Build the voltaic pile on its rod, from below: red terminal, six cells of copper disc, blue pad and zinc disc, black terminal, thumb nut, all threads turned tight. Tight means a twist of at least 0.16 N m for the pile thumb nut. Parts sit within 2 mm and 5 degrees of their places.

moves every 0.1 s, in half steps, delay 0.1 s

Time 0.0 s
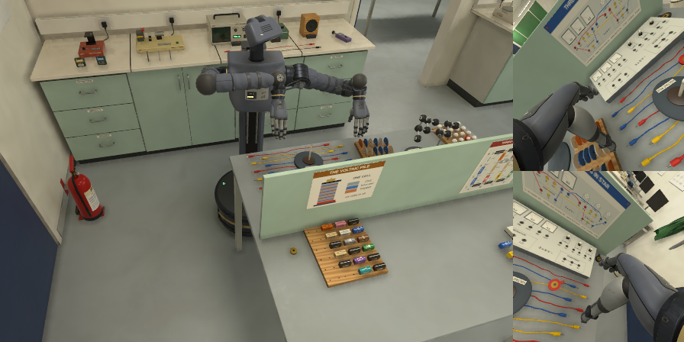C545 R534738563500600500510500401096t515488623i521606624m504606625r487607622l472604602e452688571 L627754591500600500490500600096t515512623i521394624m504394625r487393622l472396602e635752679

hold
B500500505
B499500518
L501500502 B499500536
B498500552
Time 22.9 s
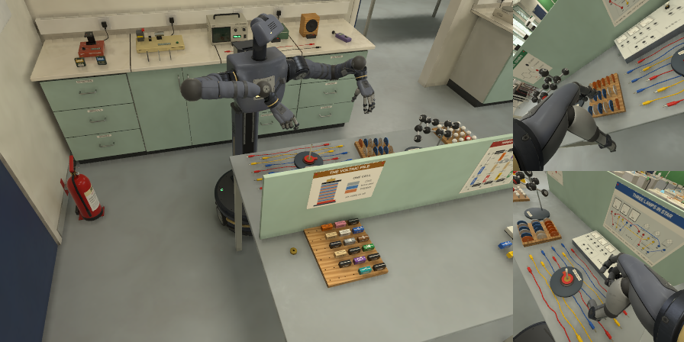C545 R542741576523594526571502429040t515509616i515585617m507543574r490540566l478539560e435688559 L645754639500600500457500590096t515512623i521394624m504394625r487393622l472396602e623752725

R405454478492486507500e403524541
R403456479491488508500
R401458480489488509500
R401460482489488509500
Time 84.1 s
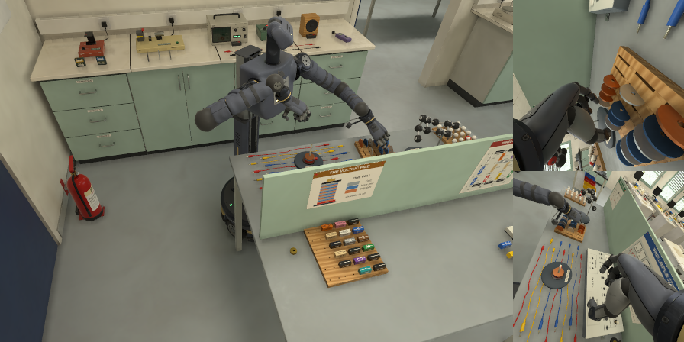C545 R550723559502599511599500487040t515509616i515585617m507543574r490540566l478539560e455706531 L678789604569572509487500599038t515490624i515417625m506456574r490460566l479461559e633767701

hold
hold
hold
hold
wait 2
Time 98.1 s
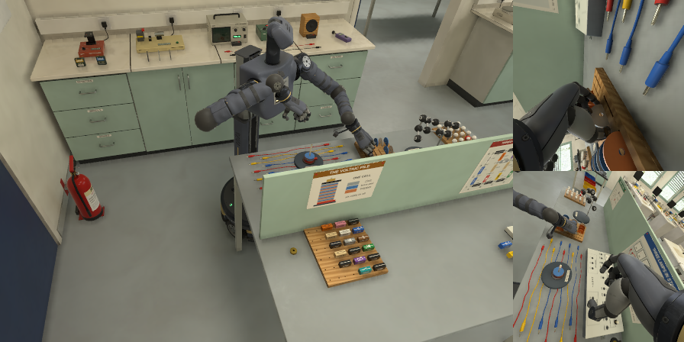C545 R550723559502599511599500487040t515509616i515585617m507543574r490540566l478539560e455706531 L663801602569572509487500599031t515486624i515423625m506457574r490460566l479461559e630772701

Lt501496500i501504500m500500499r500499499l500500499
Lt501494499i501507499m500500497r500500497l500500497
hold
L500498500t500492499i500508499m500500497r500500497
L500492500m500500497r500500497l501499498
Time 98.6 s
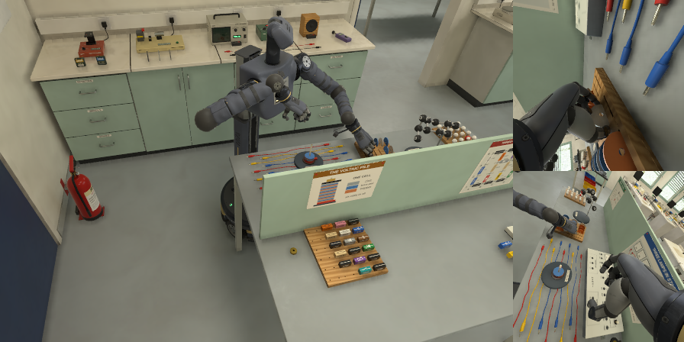C545 R550723559502599511599500487040t515509616i515585617m507543574r490540566l478539560e455706531 L663801602569572509487500599030t515485624i515424625m506457572r490460564l479461557e630772701

L500482500m500500497r500500497l501499498
L500472500i501507499m500500497r500500497l500499498
L500464500
L500440500501498502500m500500497r500499498l500500498
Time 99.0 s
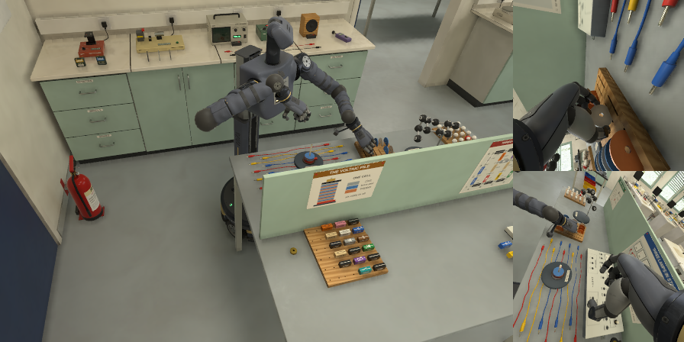C545 R550723559502599511599500487040t515509616i515585617m507543574r490540566l478539560e455706531 L663798601569572509487500599030t515485624i514424625m506456568r490460561l479460555e631771700

L497416499500498504500
L481406495500494516500
L466410492499490531500m500499499r499499499l500499499
L452424488498492538500
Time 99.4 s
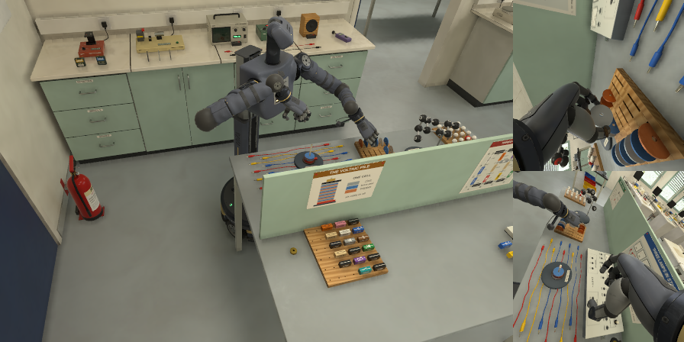C545 R550723560502599511599500487040t515509616i515585617m507543574r490540566l478539560e455706531 L661783601565575510485500599029t515485624i515424625m506456565r490459559l479460553e635766697

L442440487497494539500
L436452488497498539500
L433460487497500539500
L429468485495502540500e500496463
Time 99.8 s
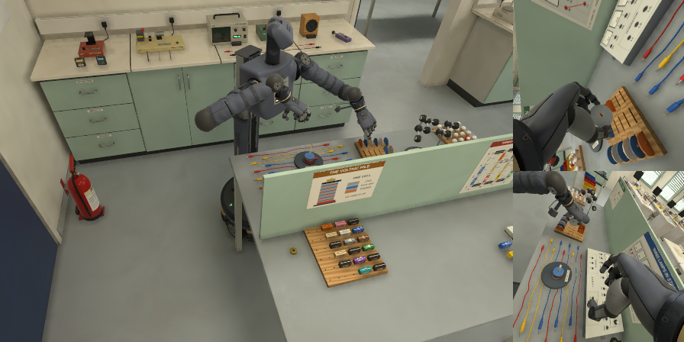C545 R550723559502599511599500487040t515509616i515585617m507543574r490540566l478539560e455706531 L649770599541590510482497598030t515485624i515424625m506456565r490459558l478459552e637763686

L427474484495504540500
L425480485497508539500
L424484483496508537500
L422490484496508537500
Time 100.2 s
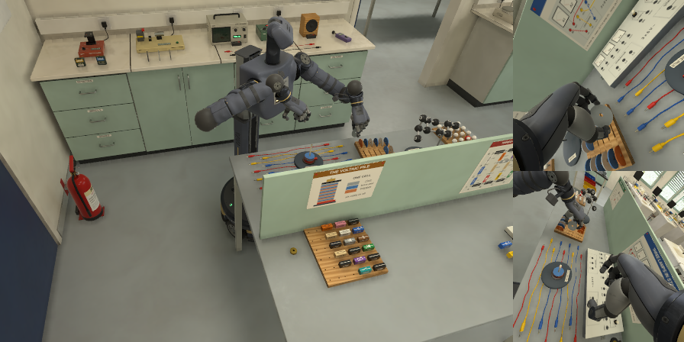C545 R550723559502599511599500487040t515509616i515585617m507543574r490540566l478539560e455706531 L632764595514599506486496599030t515485624i515424625m506456565r490459558l478459552e636763678

L422494484497508539500
L422496484497510539500
L422500484497510539500
L424504483497508539500
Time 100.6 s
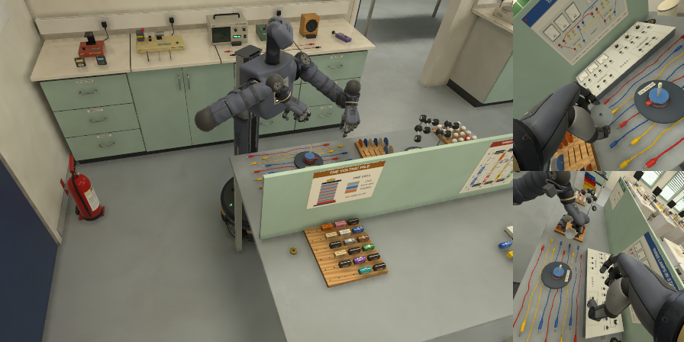C545 R550723559502599511599500487040t515509616i515585617m507543574r490540566l478539560e455706531 L614763592487599503494496600030t515485624i515424625m506456565r490459558l478459552e632768672

L424508483497506540500
L424512483499506539500
L427514484498504538500
L432520485497500539500
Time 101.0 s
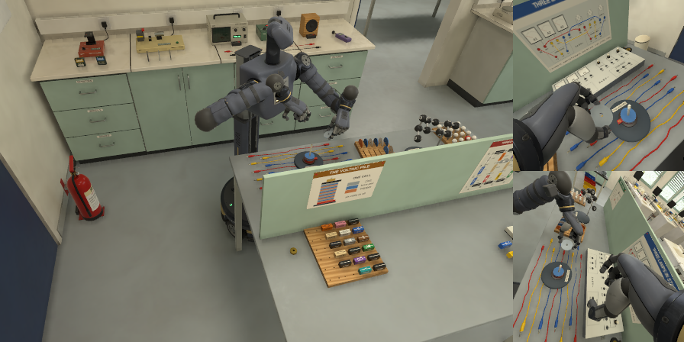C545 R550723559502599511599500487040t515509616i515585617m507543574r490540566l478539560e455706531 L597764588459591503500497600030t515485624i515424625m506456565r490459558l478459552e625775667

L438526487497498540500
L449532492498494538500
L463536496495492532500
L480538502496492521500
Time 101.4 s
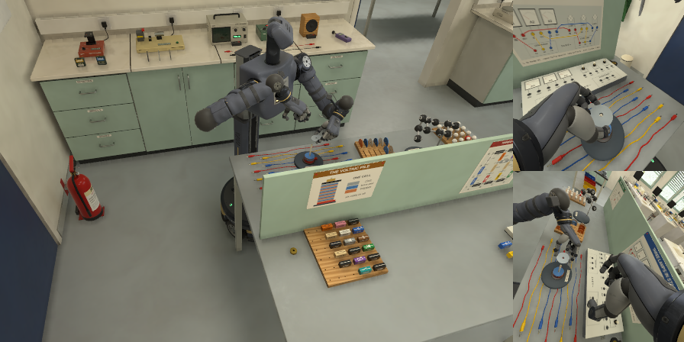C545 R550723559502599511599500487040t515509616i515585617m507543574r490540566l478539560e455706531 L582769585435576501499498600030t515485624i515424625m506456565r490459558l478459552e614785668

L494534506
L502520503
L503508501500500500500
hold
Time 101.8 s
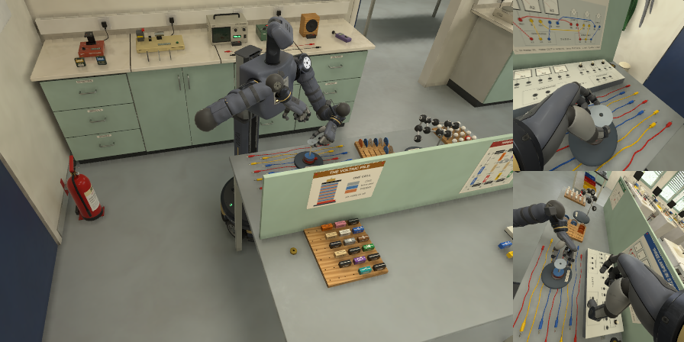C545 R550723560502599511599500487040t515509616i515585617m507543574r490540566l478539560e455706531 L580775585429570497496500600030t515485624i515424625m506456565r490459558l478459552e609791674

hold
hold
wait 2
L496504497
L495508496
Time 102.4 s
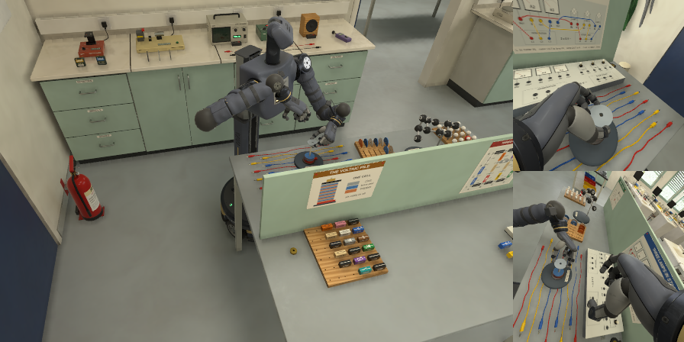C545 R550723559502599511599500487040t515509616i515585617m507543574r490540566l478539560e455706531 L580775585428570497496500600030t515485624i515424625m506456565r490459558l478459552e608791674

L494510494
L497510495
L499508498e490506499
L500506500
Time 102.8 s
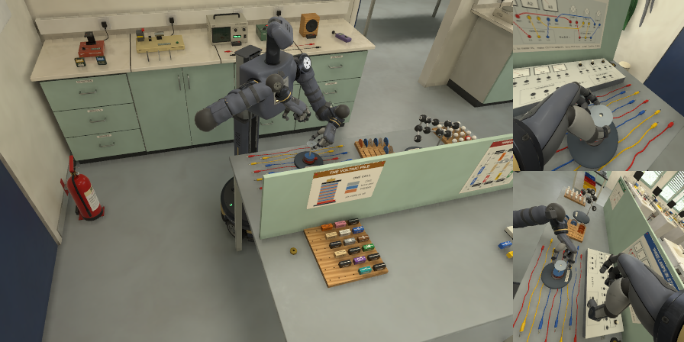C545 R550723559502599511599500487040t515509616i515585617m507543574r490540566l478539560e455706531 L579777584428570497496500600030t515485624i515425625m506456565r490459558l478459552e608792674

hold
hold
hold
hold
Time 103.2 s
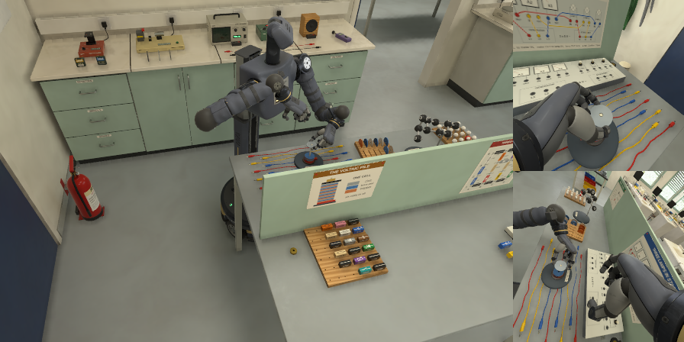C545 R550723559502599511599500487040t515509616i515585617m507543574r490540566l478539560e455706531 L579778584429570497496500600030t515485624i515425625m506456565r490459558l478459552e606792674

hold
L501516502
L501534502
L498558501
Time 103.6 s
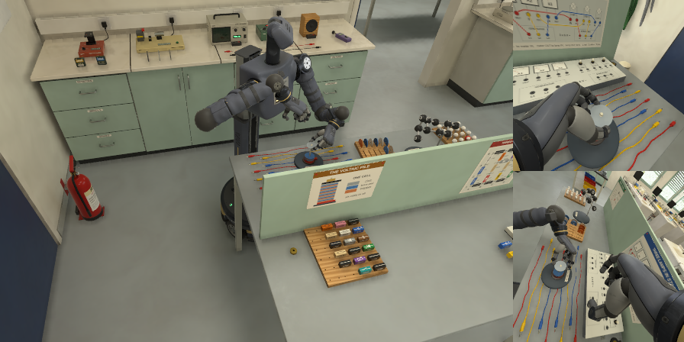C545 R550723559502599511599500487040t515509616i515585617m507543574r490540566l478539560e455706531 L579780584428570497496500600030t515485624i515425625m506456565r490459558l478459552e606793675

L500572500
L500566500t502492499r500499499
L500546500t501494500i500505500
L500524500t500498500i500502500r500499500
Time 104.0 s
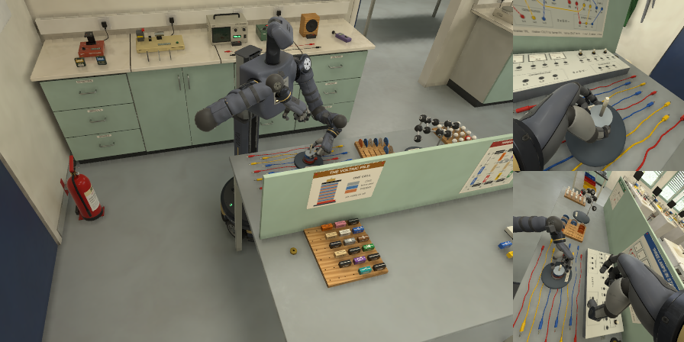C545 R550723559502599511599500487040t515509616i515585617m507543574r490540566l478539560e455706531 L579794584428570497496500600030t515485624i515425625m506456565r490458558l478459552e602796680

L500510500t499501500i500499500r500501501
Lt499502500i500498500
Lt499503500i500497500
L500500500t500504500i500496500
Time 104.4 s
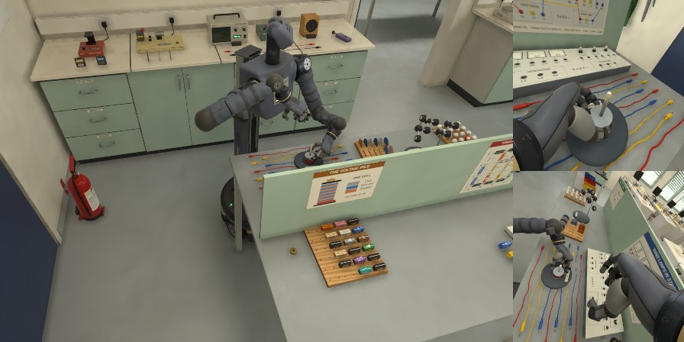C545 R550723559502599511599500487040t515509616i515585617m507543574r490540566l478539560e455706531 L579796584428570497496500600033t514487624i514423625m506456565r490459558l478459552e601796681

Li500495500m500501504r500500502l500501502
Lt501502500m500500506r500501504l501503503
L500496500m500500506r500500504l501502504
L501482502m500500505r500500504
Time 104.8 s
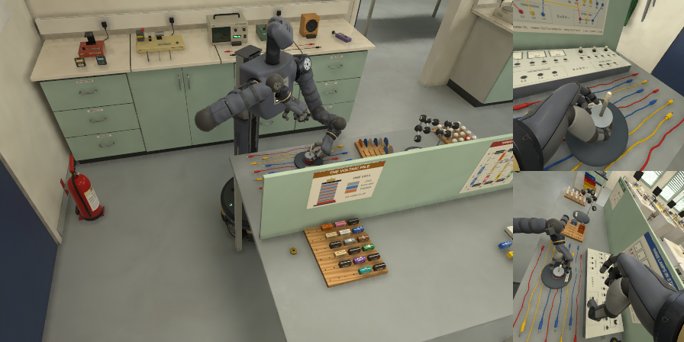C545 R550723559502599511599500487040t515509616i515585617m507543574r490540566l478539560e455706531 L579796584429570497496500600038t515490624i514418625m506456569r490460561l479461555e601796681

L501462502i501499500m500501504r500499503l500500502
L501432502r500500502l500500502
L502406499r500500502
L506398499502502495500t500499500l500500502
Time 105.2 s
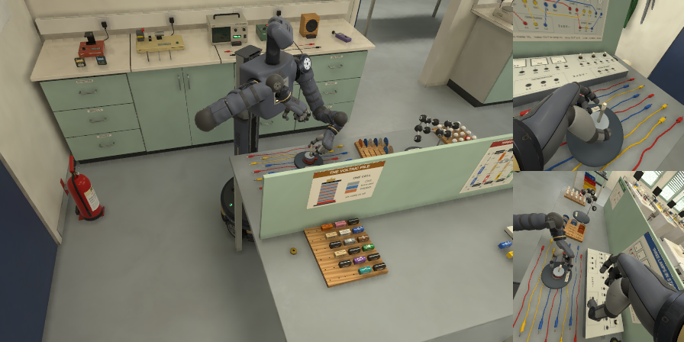C545 R550723559502599511599500487040t515509616i515585617m507543574r490540566l478539560e455706531 L579785584429570497496500600038t515490624i515417625m506457574r490459564l479461558e604795679

L512406500502506487500e546458442
L530428499502508476500e551450448
L550452499505508468500r500501501e555442460
L566468499504504463500
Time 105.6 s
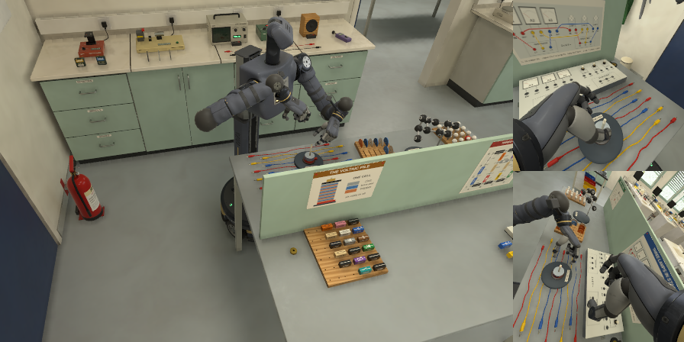C545 R549723559502599511599500487040t515509616i515585617m507543574r490540566l478539560e455706531 L584768584438579501500499600038t515490624i515417625m506457574r490459566l478461559e614786668

L575476499502502462500
L581482501501498461500
L583486501501496461500
L585490500503494461500
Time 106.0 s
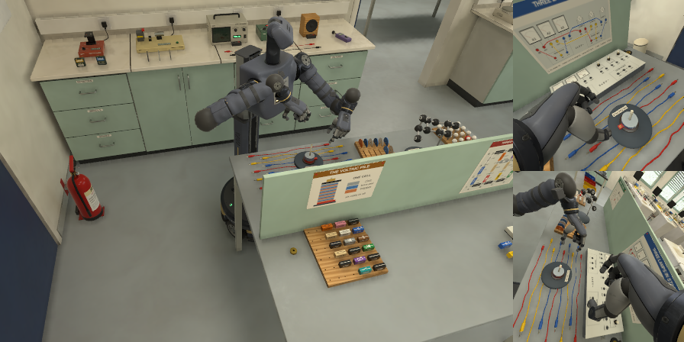C545 R550723559502599511599500487040t515509616i515585617m507543574r490540566l478539560e455706531 L601763584463593503499497600038t515490624i515417625m506457574r490460566l478461559e625774665

L587492499503492461500
L587496499503492461500
L588500501503490461500
L587504499502490462500
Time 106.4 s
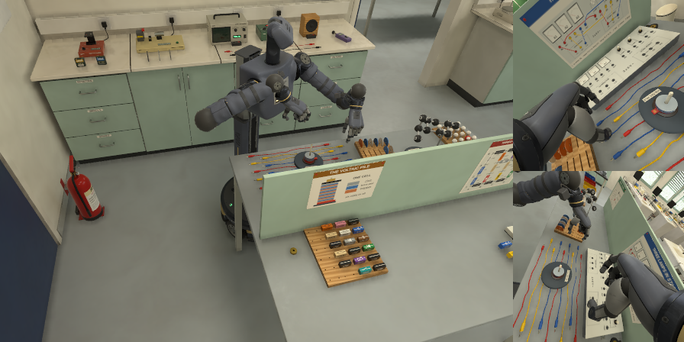C545 R550723559502599511599500487040t515509616i515585617m507543574r490540566l478539560e455706531 L621763584490599504493495600038t515490624i515417625m506457574r490460566l478461559e632765667

L587508499503492461500
L587514499503492461500
L585518500503492461500
L584522499503494461500
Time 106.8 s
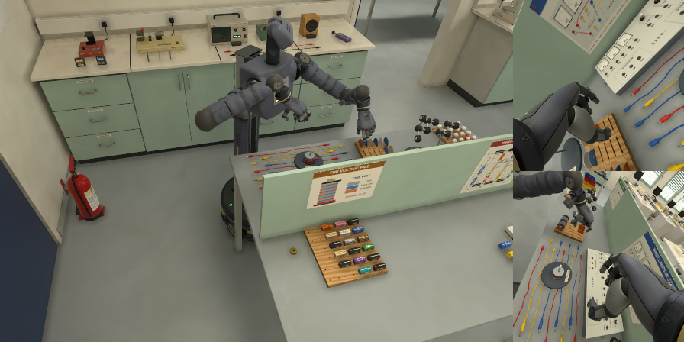C545 R550723559502599511599500487040t515509616i515585617m507543574r490540566l478539560e455706531 L641765584517598507485496599038t515490624i515417625m506457574r490460566l478461559e636760670

L582526500505496460500
L578534500505498460500
L573542500505500460500
L567552501503502461500
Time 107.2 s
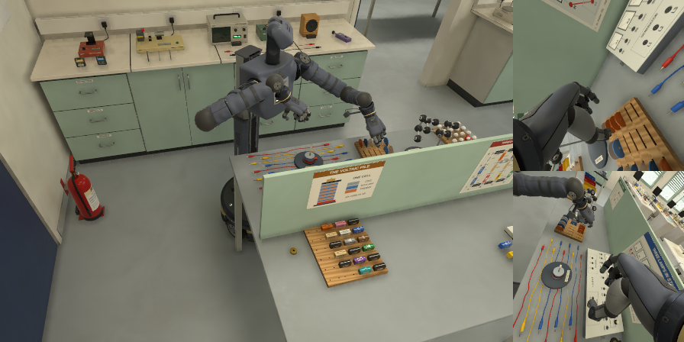C545 R550723559502599511599500487040t515509616i515585617m507543574r490540566l478539560e455706531 L659771584544589511481497598038t515490624i515417625m506457574r490460566l478461559e638759674

L560564501502506462500
L543574503500510468500
L525580504500510475500
L510566501498506485500
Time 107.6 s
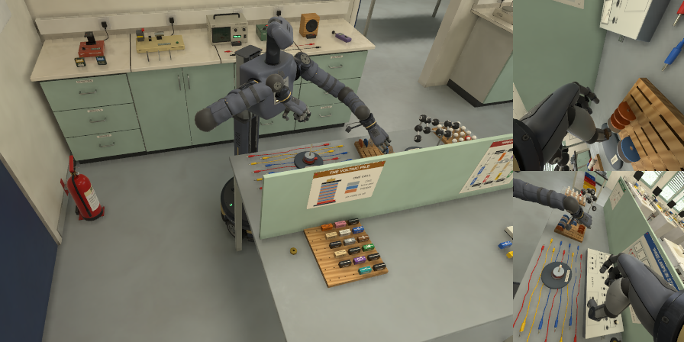C545 R550723559502599511599500487040t515509616i515585617m507543574r490540566l478539560e455706531 L672784585566575510486499599038t515490624i515417625m506457574r490460566l478461559e636763680

L503546501
L500524500
hold
hold
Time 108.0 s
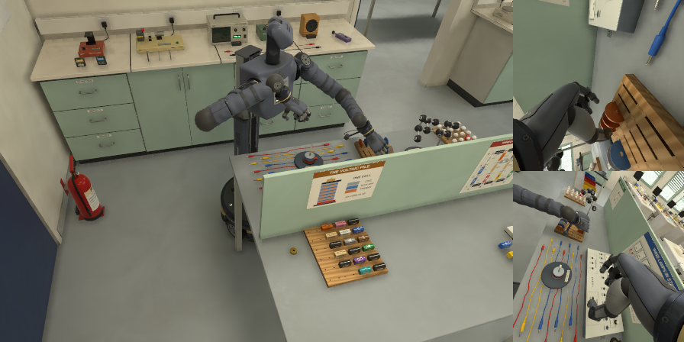C545 R550723559502599511599500487040t515509616i515585617m507543574r490540566l478539560e455706531 L673792585569572509487500599038t515490624i515417625m506457574r490460566l478461559e634768683

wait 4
L500508500
L500518500
L498528501
L500532500
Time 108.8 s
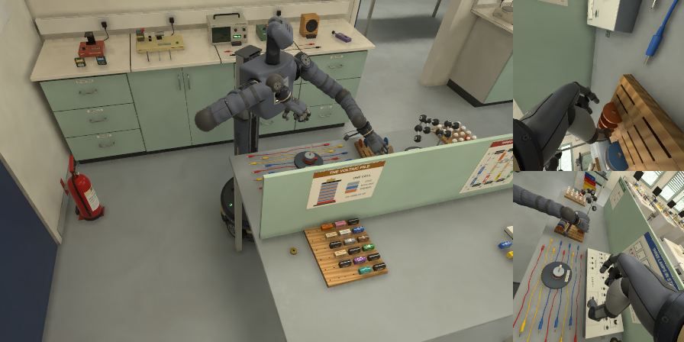C545 R550723559502599511599500487040t515509616i515585617m507543574r490540566l478539560e455706531 L673794585569572509487500599038t515490624i515417625m506457574r490460566l478461559e633768683

L500528500
L498522501t500496500i500504500
L498514501t500495500i500505500
L500508500i500505500
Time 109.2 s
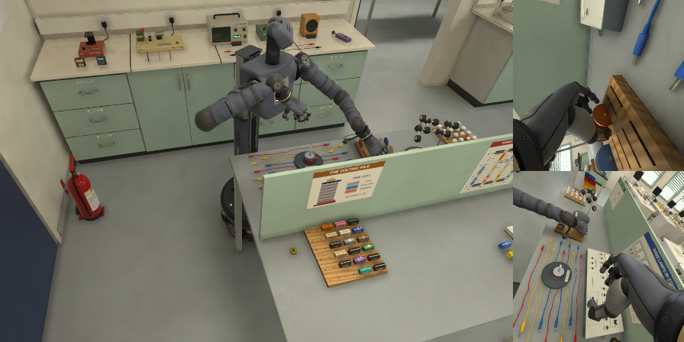C545 R550723559502599511599500487040t515509616i515585617m507543574r490540566l478539560e455706531 L672800585569572509487500599037t515489624i515417625m506457574r490460566l478461559e632771684

L500504500t500496500i500505500
L500502500t500496500i500505500
Lt499500500i500501500
Lt500496500i500505500m500500499r500499498l501500499
Lt501494499i501506499m500500497r500500497l501500497
